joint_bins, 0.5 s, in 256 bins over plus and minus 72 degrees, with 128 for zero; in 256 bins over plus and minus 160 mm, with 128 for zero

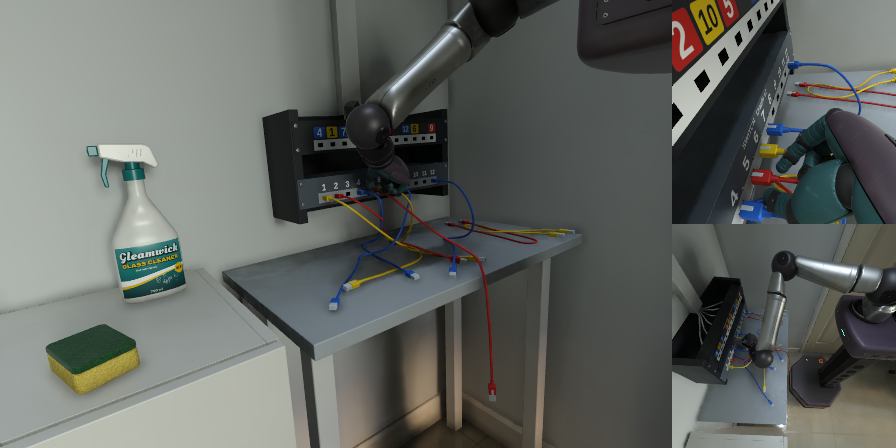R joints 16 92 54 92 48 -97 22, 600 49 932, 70 -9 -70, -12 -99 0, 8, tips 16 31 124, 15 64 125, 6 43 74, -10 40 65, -22 39 59. Torso joints 869. Base. Camera -44 588 1031, 82 -53 -20, -56 -83 -8

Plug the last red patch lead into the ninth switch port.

129 127 128 130 128 127 129 24 128 129 128 128 127 128 128 128 128 128 128 128 128 128 128 128 127 128 128
